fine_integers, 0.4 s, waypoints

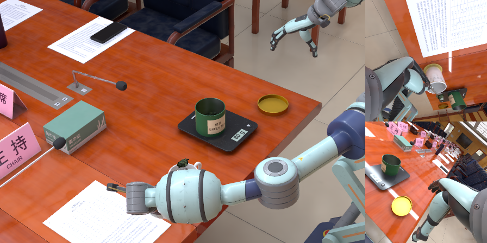R 465 -73 965, -1 0 -100, 97 26 -1, 96, tips 15 -21 117, 21 115 119, 4 116 120, -13 115 117. L 446 592 902, 33 -93 -16, 20 -10 98, 0, tips 16 -41 123, 18 -53 125, 7 -45 63, -10 -43 56. Camera -331 1417 2041, 51 -59 -63, -78 -62 -5
46483,-7300,96518,-19125,-24864,148,9600,1528,-2139,11741,2118,11514,11864,364,11558,11973,-1297,11538,11656,44610,59224,90166,16813,4264,1434,0,1622,-4117,12336,1751,-5290,12496,653,-4539,6296,-1021,-4350,5573

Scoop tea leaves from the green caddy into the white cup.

46495,-7321,96517,-19125,-24864,149,9600,1503,-2223,11753,2112,11553,11876,368,11560,11969,-1290,11462,11719,44568,60204,92392,19467,4147,1392,26,2058,-6019,11529,1968,-3448,11648,651,-4544,6294,-1020,-4357,5575
